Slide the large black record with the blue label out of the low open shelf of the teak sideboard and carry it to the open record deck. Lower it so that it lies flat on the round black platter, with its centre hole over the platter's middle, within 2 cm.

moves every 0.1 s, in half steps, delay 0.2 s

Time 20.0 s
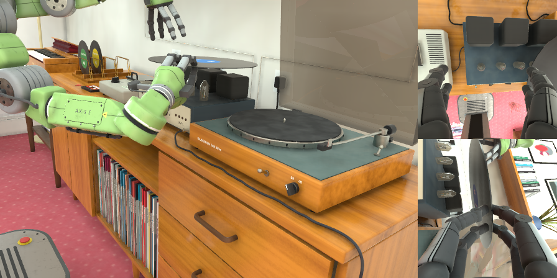C519 R496534466533472590491404474000t518497645i518508646m482508646r482497645e406546443 L471521560525597504556489418126t518574647i518426647m482426647r482574647e389499545

R573514452493530504500
R572518455492530507500
R569520460492530507500
R564520463490528507500
R556518472490524507500
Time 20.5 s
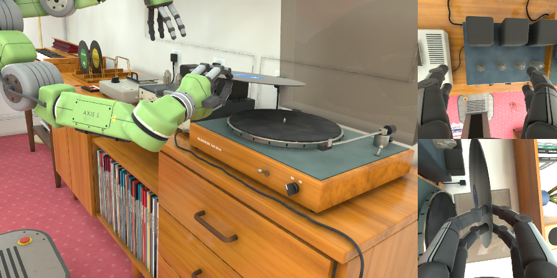C519 R517538452556480580490402483000t518497645i518508646m482508646r482496645e414542438 L471521560525597504556489418126t518574647i518426647m482426647r482574647e389499545

R548516479489522505500
R538514486491518505500
R527510492493514504500
R513506496
hold
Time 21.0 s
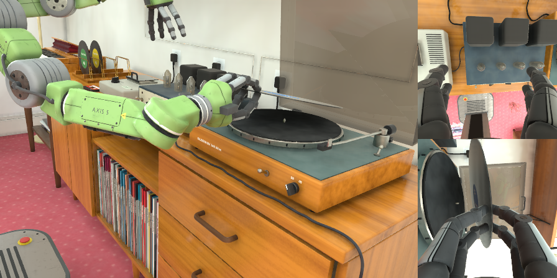C519 R530543446570491571493400494000t518497645i518508646m482508646r482496645e417540437 L471521560525597504556489418126t518574647i518426647m482426647r482574647e389499545

Ri500462471r500530481
hold
hold
hold
R496496501
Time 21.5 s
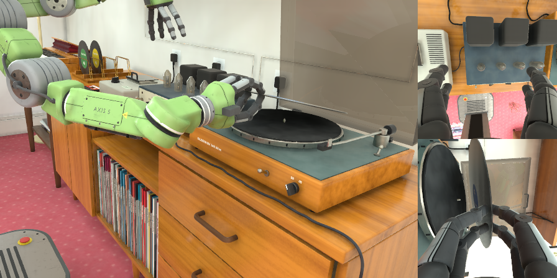C519 R531543446571491570494400494000t518497645i518508646m482508646r482496645e417540437 L471521560525597504556489418126t518574647i518426647m482426647r482574647e389499545

R496496501502500499500
R496496501
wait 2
R499514503492500507500
R501534502482500516500
R501540502479500521500
R503540501479500521500
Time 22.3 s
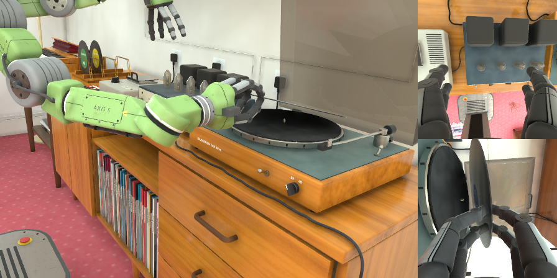C519 R531547447571500570500400500000t518497645i518508646m482508646r482496645e417540437 L471521560525597504556489418126t518574647i518426647m482426647r482574647e389499545

R500540500477500522500
R497538499476500524500
R496530499479502521500
R497520499483502518500t500517491i500471481m500472482r500524487
R498508501486500515500t500506497i500490495m500490495r500509496
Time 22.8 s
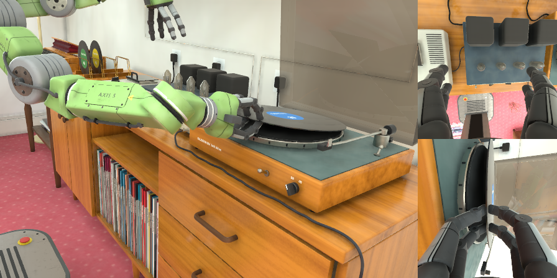C519 R531559446569528567520404520000t518495646i518507645m482507645r482495646e418538437 L471521560525597504556489418126t518574647i518426647m482426647r482574647e389499545

R498498501489500512500t500500499i500501501m500501501r500501500
R498494501488500510500t500500499i500502500m500502500r500500499
R498492501487500512500t500500499i500502500m500502500r500500499
R496488501489500512500t500499500i500502500m500502500r500499499
R493490498490500509500t500494499i500506500m500506500r500494499
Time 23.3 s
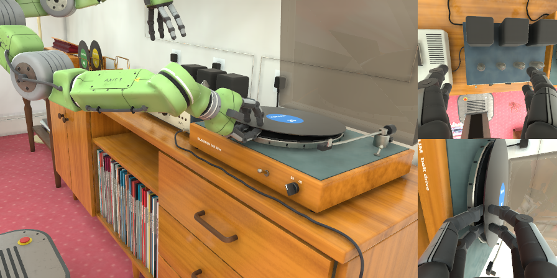C519 R531560446564544562532410531001t518492647i518509645m482509646r482493647e420536438 L471521560525597504556489418126t518574647i518426647m482426647r482574647e389499545

R489496493t500489500i500511501m500511501r500489499
R486498490t500491500i500508501m500508501r500489499
R486502488t500496500i500504501m500503501r500491500
R486504488i500500501r500495500
R483502486i500499500m500499500r500499500
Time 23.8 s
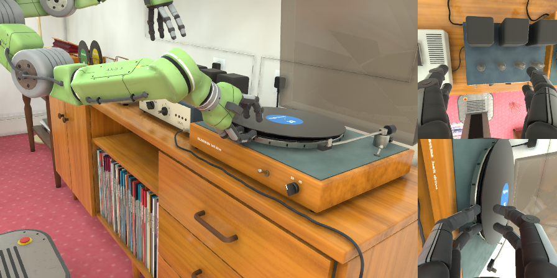C519 R529560444562550560535413535021t518482647i518518646m482518647r482481646e419535438 L471521560525597504556489418126t518574647i518426647m482426647r482574647e389499545

R483498486t500505499i500494498m500494498r500507499
R487498492t500507498i500490496m500490496r500512497
Rt500499500i500501500m500501500r500502500
hold
Rr500496502
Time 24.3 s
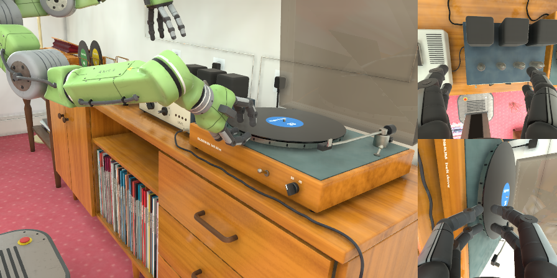C519 R526561442562550560535413535009t518487645i518512644m482511644r482487645e417536437 L471521560525597504556489418126t518574647i518426647m482426647r482574647e389499545

hold
hold
R483482486503500497500
R467468468506500494500t500496500i500504500m500504500r500496500
R450458453512498490500t500491500i500509500m500509500r500491500
R441452445515498487500t500486500i500514500m500514500r500486500
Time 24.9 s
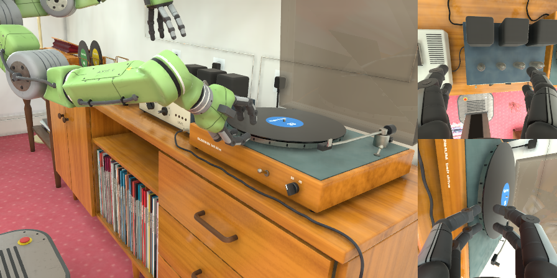C519 R524559439563548561534412533019t518483646i518517646m482517646r482483646e415536436 L471521560525597504556489418126t518574647i518426647m482426647r482574647e389499545

R445458450513500488500t500484500i500517500m500517500r500483500
R459468463509500489500
R477482480
R492494494
hold
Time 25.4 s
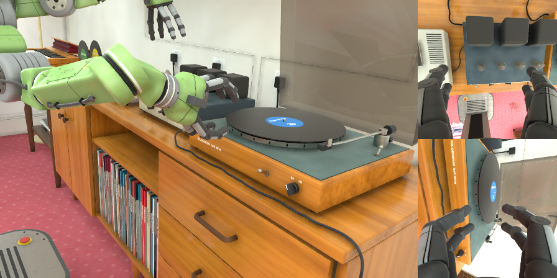C519 R512548427567535565525406524056t518464646i518536646m482536646r482465647e409538433 L470521560525597504556489418126t518574647i518426647m482426647r482574647e389499545

hold
hold
hold
hold
hold
